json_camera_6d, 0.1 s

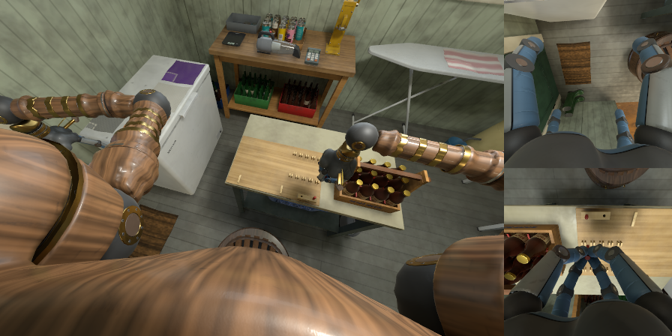R 325 40 743, 2 47 88, -50 -76 41, 6, tips 0 -12 180, 11 0 180, 0 13 180, -15 0 179. L -739 -40 749, 0 47 88, 90 -39 21, 195, tips 0 110 179, 110 0 179, 0 -110 179, -110 0 179. Base. Camera 882, 0 -46 -89
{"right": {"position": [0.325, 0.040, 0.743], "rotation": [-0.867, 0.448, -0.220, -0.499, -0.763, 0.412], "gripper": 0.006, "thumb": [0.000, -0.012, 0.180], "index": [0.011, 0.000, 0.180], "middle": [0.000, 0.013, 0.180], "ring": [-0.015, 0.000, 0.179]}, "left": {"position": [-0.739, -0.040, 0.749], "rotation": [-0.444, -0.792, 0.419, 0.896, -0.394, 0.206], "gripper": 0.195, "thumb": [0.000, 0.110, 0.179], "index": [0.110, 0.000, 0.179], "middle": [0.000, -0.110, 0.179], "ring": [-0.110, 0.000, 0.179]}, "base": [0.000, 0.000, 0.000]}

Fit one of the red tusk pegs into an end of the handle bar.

{"right": {"position": [0.355, 0.008, 0.713], "rotation": [-0.863, 0.459, -0.210, -0.503, -0.756, 0.419], "gripper": 0.000, "thumb": [0.000, -0.001, 0.173], "index": [-0.005, 0.000, 0.170], "middle": [0.001, -0.004, 0.170], "ring": [0.000, 0.000, 0.171]}, "left": {"position": [-0.739, -0.040, 0.749], "rotation": [-0.444, -0.792, 0.419, 0.896, -0.394, 0.205], "gripper": 0.195, "thumb": [0.000, 0.110, 0.179], "index": [0.110, 0.000, 0.179], "middle": [0.000, -0.110, 0.179], "ring": [-0.110, 0.000, 0.179]}, "base": [0.000, 0.000, 0.000]}
